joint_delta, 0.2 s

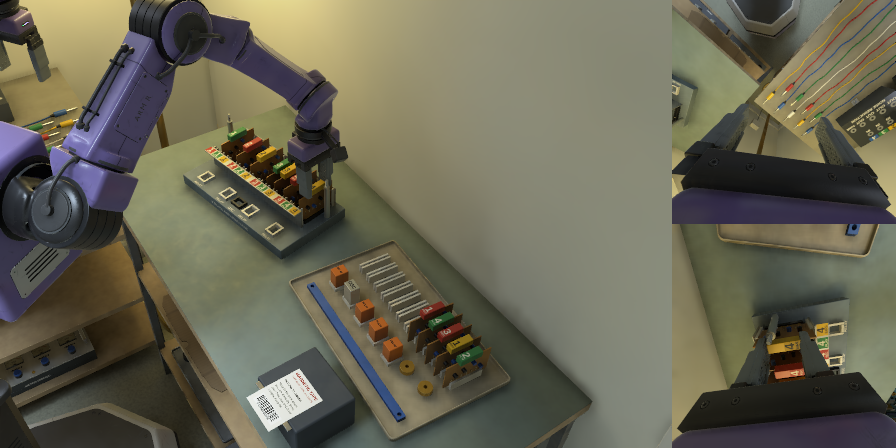R joints 135 7 -18 92 24 -51 -80, 518 -395 110, 0 -1 -100, -93 37 0, 43. L joints 137 53 56 114 85 103 -160, 441 218 267, 0 0 -100, 0 100 0, 94. Torso joints 742. Base. Camera -434 -858 1018, 66 29 -69, 40 -91 0

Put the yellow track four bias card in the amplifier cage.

R482507504494498515493487 L495491501491503499499500 T499 B500500500
